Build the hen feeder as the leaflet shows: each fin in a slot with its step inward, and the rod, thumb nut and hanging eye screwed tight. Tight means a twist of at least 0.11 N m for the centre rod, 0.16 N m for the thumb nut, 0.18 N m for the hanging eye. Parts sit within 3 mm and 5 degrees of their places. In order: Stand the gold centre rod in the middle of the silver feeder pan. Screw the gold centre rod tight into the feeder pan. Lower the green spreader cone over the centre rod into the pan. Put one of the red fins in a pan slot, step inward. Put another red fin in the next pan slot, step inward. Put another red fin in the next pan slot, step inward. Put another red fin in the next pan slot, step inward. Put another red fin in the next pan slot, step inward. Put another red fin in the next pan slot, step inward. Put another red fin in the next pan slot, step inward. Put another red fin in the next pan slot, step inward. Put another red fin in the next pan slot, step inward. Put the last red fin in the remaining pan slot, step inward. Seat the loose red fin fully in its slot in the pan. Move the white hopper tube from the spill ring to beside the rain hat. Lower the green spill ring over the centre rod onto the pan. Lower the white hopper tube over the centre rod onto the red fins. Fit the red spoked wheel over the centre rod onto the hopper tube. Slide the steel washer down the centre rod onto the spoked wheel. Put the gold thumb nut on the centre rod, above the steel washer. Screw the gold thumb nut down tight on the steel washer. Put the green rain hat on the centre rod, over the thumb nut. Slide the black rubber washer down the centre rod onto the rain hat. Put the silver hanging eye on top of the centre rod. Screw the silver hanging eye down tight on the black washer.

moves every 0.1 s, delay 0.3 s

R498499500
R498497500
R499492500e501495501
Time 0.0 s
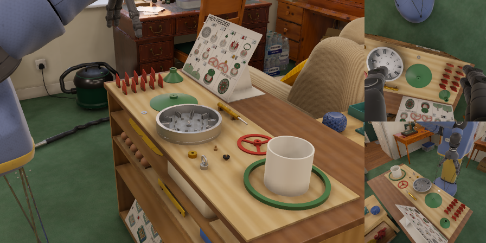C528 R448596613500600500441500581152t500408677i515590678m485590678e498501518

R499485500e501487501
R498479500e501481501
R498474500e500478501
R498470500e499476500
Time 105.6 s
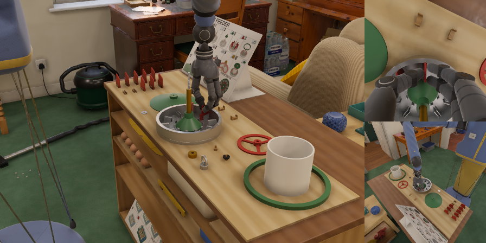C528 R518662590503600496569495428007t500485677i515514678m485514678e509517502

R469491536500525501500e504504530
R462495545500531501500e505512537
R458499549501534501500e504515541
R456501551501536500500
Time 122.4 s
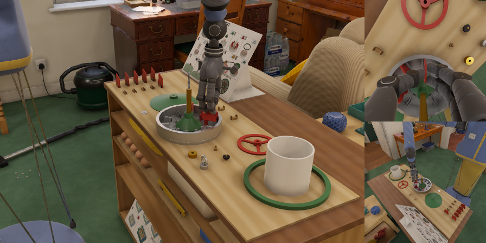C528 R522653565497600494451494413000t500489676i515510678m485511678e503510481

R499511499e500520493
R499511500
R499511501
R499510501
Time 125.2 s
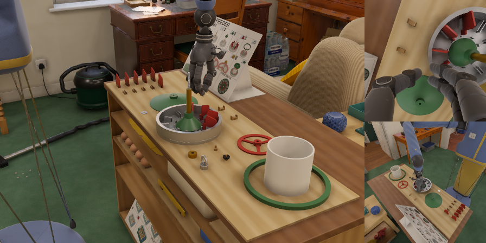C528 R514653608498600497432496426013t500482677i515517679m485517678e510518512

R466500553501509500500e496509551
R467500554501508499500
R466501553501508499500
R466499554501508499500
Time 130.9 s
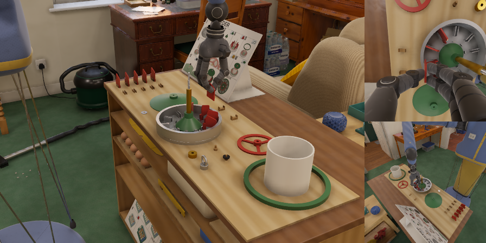C528 R525644588496600499410496457000t500489676i515510678m485511677e506512494

R471501461
R465507473499500500500
R466513482
R477518491
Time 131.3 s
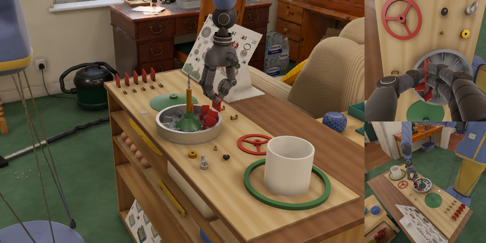C528 R525644566495600498410494457000t500489676i515510678m485511677e501513474

R488519497
R496512500
hold
hold
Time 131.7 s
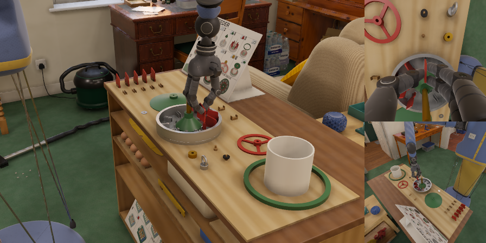C528 R513649557495600497410494457000t500489676i515510678m485511677e497517465

R498498500
R498499500
R498503501501500499500
R499508502502501498500
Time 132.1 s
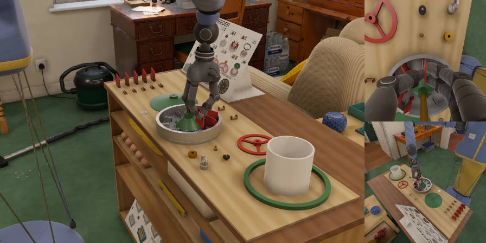C528 R512653557494600497410494457000t500489676i515510678m485511677e498519465

R499511501501501498500
R499511499
R499511500e501504500
R499511500
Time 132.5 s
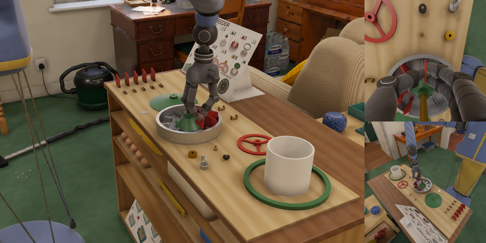C528 R512655557496600498409495458000t500489676i515510678m485511677e498520465

R499510500
R498509501
R498505501
hold
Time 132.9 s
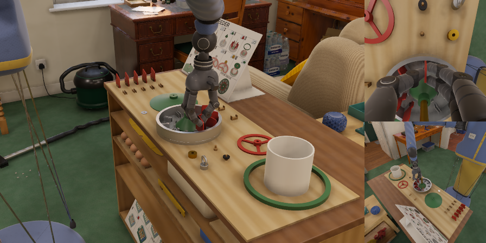C528 R512660557496600498409496458000t500489676i515510678m485511677e498522466

hold
hold
Rt500505498i500495498m500496498
Rt500499500i500499500m500499500
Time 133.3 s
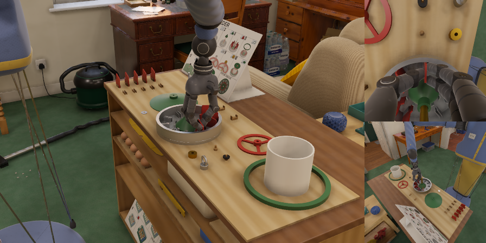C528 R512663557496600498409496458000t500489676i515510678m485511677e498524466

Rt500498500i500502500m500501500
R499497500t500498500i500503500m500503500
R499488500t500497500i500504500m500504500
R498478500t500495500i500505500m500505500
R493473498m500503500
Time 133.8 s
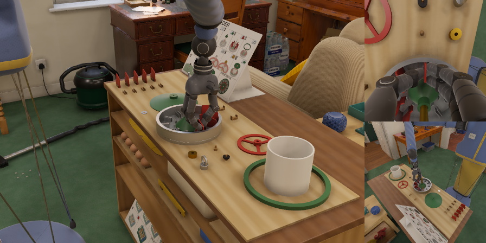C528 R512663557497600498409496458002t500487677i515511678m485512678e498524466

R485475494
R471484489e491495481
R459492486500500500500e490497480
R454498492
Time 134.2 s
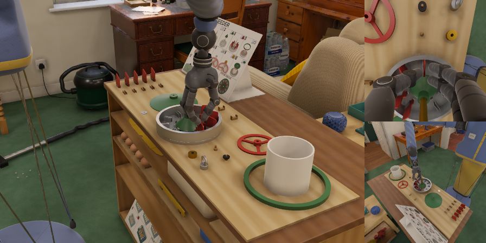C528 R511656556497600498409496458011t500483677i515516678m485516678e497521464

R455499504500499500500
R457500522
R458500537e518504537
R460500549e523502554
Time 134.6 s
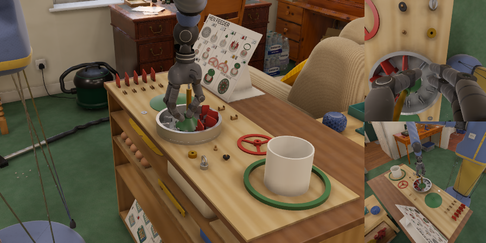C528 R497652552497600499409497458013t500482677i515517678m485517678e494519457

R464499555500500500500e523502563
R468499558e521502566
R470499559e517504569
R470500559e513507569
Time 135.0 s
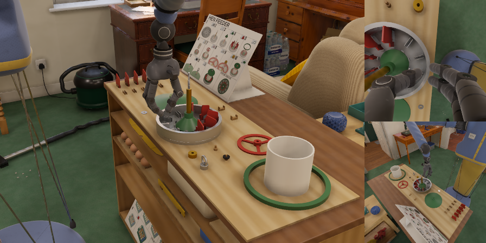C528 R480653566498600499410497457013t500482677i515517678m485517678e501520473

R470500560501499500500e509507568
R469500560e505506569
R470500559
R470499560
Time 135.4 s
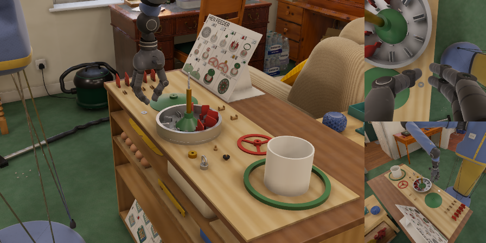C528 R467653590498600498409498458013t500482677i515517678m485517678e509521504

R470499560501500499500
R470500560e490507566
R470500560e486504566
R470499560e485505561
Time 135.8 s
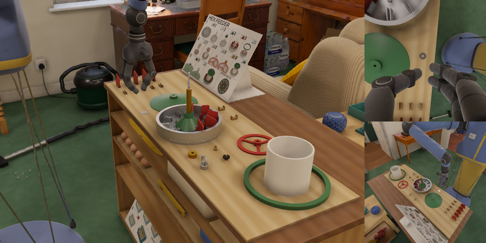C528 R455653616498600499410498457013t500482677i515517678m485517678e510524535

R470499560501499500500e482507558
R470501559e478507557
R471501559501500499500
R473500555
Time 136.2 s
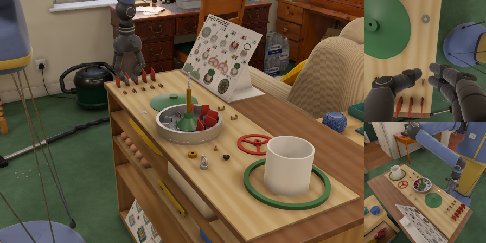C528 R444653641499600499410499457013t500482677i515517678m485517678e504526565

R475502548
R483506534
R490508520
R495506508
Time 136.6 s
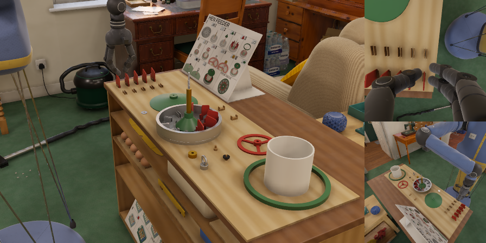C528 R432654666499600499410499456013t500482677i515517678m485517678e494529589

R498501502
hold
hold
R499508500500499500500
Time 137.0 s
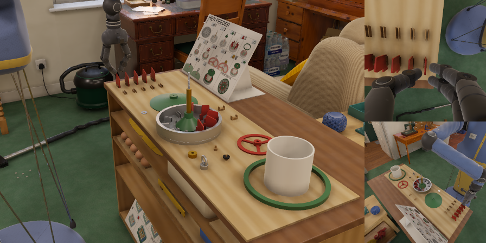C528 R427657676500600499410499456013t500482677i515517678m485517678e488532598

R499517500500498500500
R499521500
R499517500
R498510500
